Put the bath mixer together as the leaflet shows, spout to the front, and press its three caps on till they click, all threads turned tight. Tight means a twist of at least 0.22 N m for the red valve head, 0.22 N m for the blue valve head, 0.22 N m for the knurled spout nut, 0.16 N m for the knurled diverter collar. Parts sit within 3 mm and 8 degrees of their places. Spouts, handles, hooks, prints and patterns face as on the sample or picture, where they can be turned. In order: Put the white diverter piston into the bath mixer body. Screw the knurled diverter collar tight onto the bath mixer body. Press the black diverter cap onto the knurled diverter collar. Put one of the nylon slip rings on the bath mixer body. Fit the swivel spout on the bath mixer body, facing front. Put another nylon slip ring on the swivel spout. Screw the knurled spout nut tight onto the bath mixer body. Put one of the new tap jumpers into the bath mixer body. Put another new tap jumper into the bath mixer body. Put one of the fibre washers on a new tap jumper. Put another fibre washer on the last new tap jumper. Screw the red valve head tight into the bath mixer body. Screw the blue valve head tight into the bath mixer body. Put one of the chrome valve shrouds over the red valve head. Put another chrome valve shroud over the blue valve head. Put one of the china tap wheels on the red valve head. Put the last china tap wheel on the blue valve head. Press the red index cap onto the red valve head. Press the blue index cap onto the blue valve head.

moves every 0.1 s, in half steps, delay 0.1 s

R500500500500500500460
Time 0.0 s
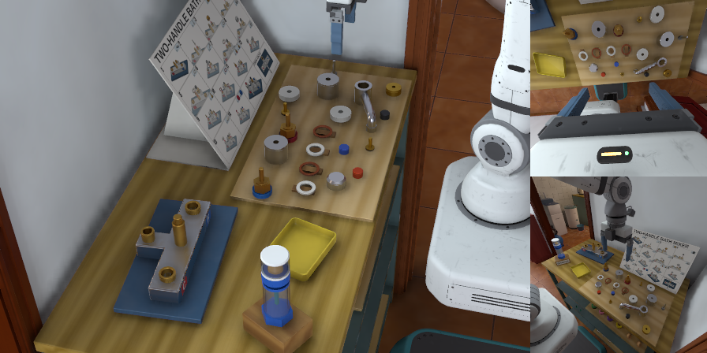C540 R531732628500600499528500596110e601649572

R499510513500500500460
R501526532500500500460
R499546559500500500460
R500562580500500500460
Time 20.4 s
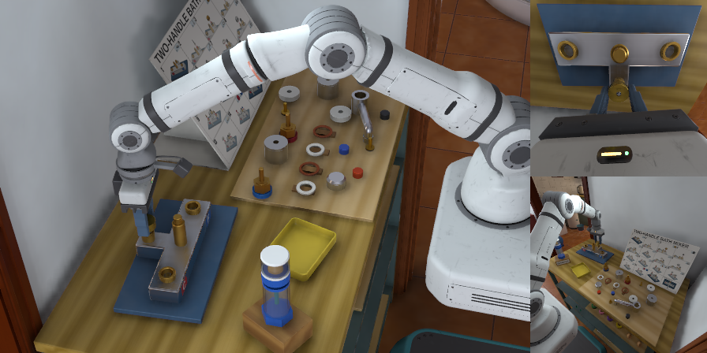C540 R435786551500600500490500401035e522692561

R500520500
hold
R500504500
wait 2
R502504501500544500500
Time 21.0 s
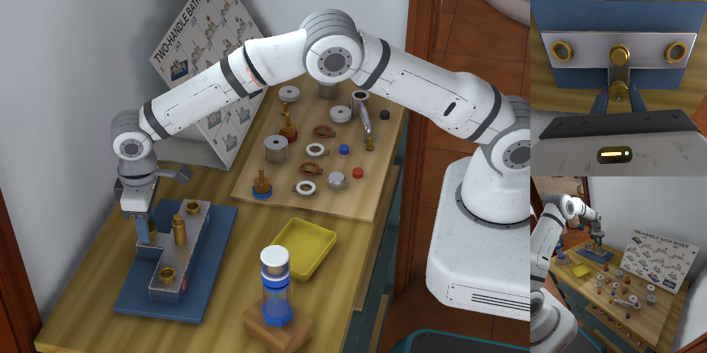C540 R435789551500600500490500401035e520694561

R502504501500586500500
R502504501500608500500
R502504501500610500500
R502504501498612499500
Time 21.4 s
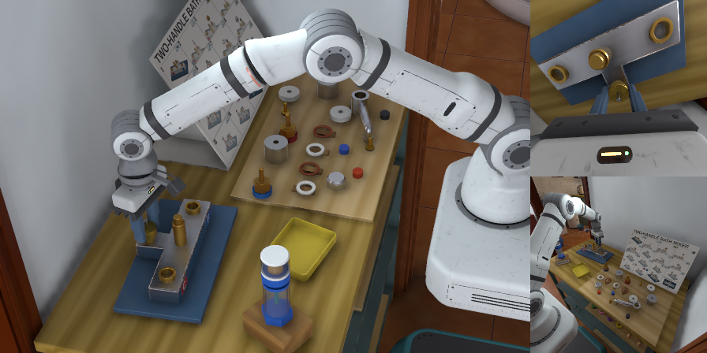C540 R435789551500600500445500416035e521694561

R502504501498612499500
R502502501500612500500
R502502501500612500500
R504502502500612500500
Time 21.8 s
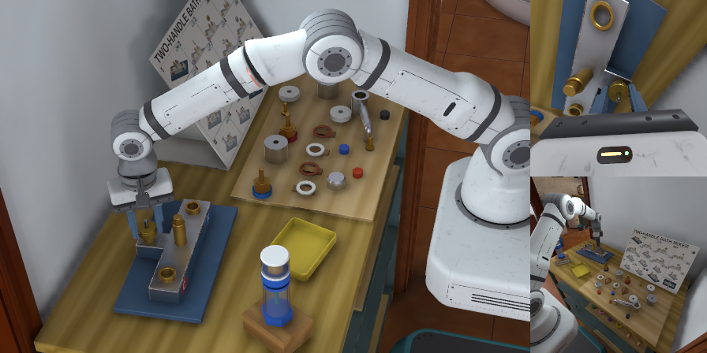C540 R436789551500600500402500479035e520694561

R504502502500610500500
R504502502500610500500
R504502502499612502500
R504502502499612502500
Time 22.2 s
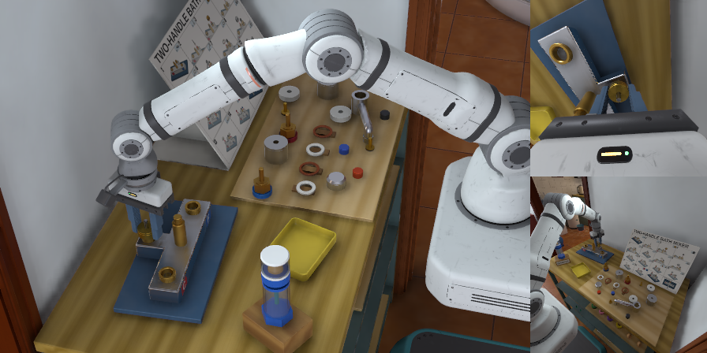C540 R436790551500600500416500554035e520694561

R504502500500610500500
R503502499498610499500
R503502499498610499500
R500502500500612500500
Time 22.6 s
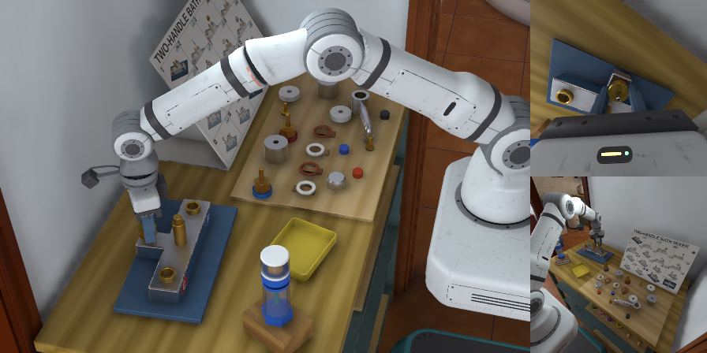C540 R436790551500600500479500598035e521693561

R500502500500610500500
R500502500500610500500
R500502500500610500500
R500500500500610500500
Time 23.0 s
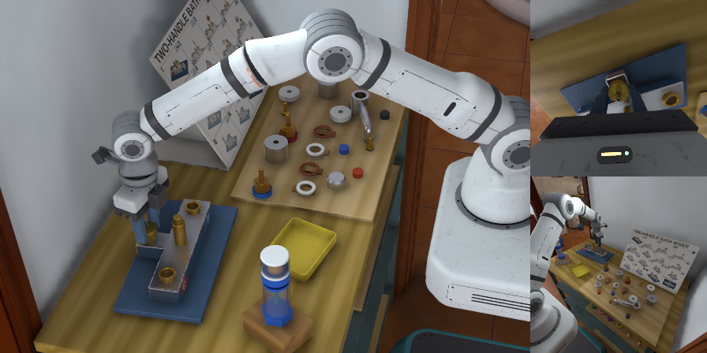C540 R436790551500600500554500584035e521693561

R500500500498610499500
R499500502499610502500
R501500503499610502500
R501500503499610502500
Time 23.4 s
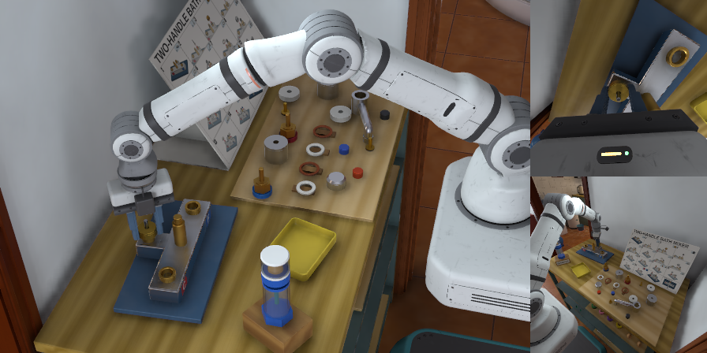C540 R436790551500600500598500522035e520694560

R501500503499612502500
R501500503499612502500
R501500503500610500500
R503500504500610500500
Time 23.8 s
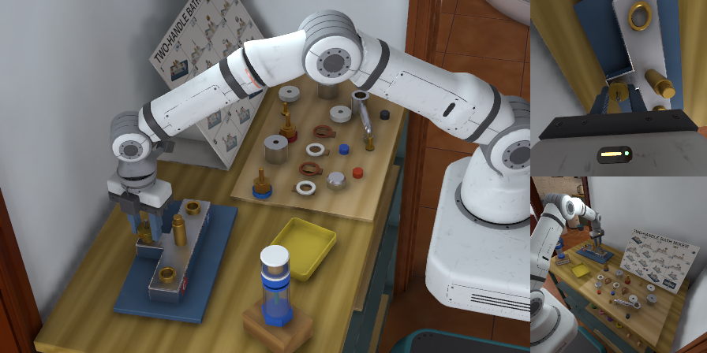C540 R435790551500600500584500446035e520694561

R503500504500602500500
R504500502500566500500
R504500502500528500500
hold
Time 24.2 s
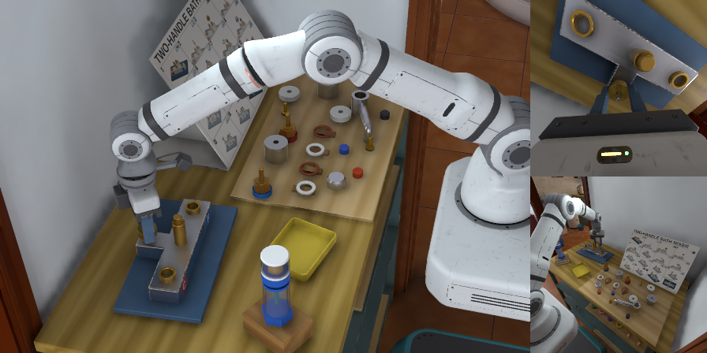C540 R435790551500600500534500406035e520694561

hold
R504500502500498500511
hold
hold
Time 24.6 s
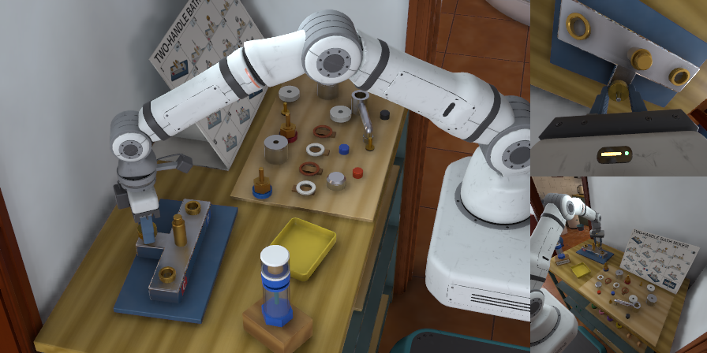C540 R435790551500600500531500405035e520694561

hold
R500500500500492500500
R501500498500456500500
R501500498500418500500
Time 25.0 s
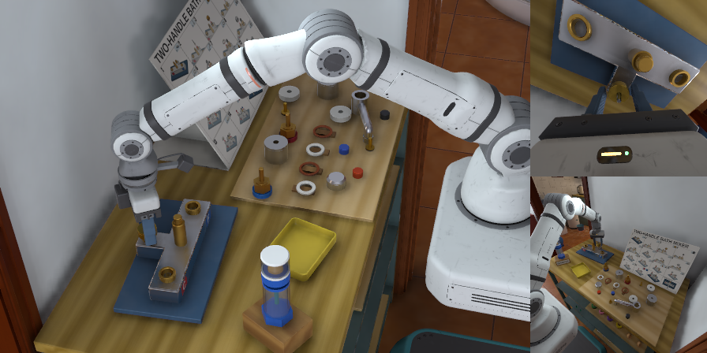C540 R436790551500600500533500406046e520694561

R500500500500396500500
R502500501500392500500
R502500501500390500500
R500498500502390501500
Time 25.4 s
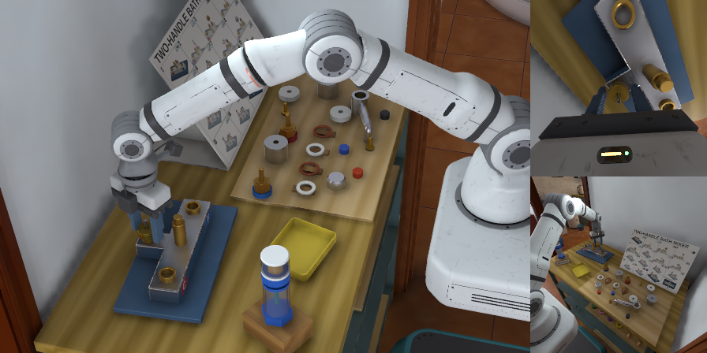C540 R436790551500600500584500445046e520694561

R500498500502390501500
R500500500500390500500
R500500500501390498500
R500500500501390498500
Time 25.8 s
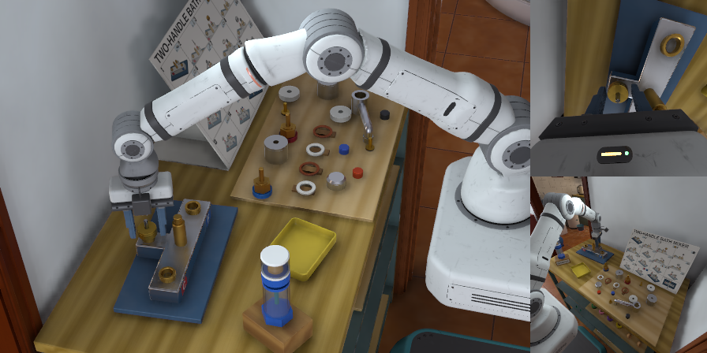C540 R436790551500600500598500520046e521693561

R501500498500390500500
R500500500500390500500
R502498501500392500500
R500498500500392500500
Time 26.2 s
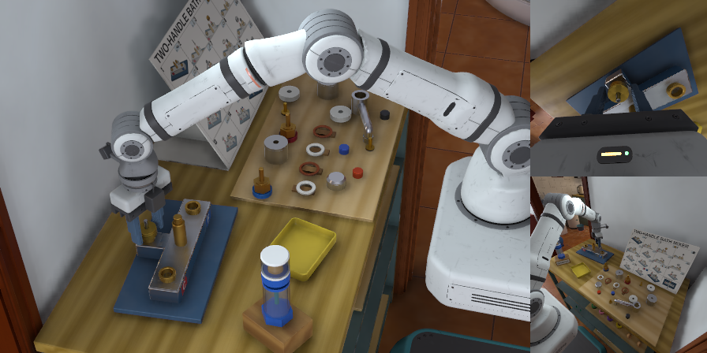C540 R436790551500600500555500583046e520694561

R500498500500390500500
R500500500502390501500
R500500500502390501500
R500500500500390500500
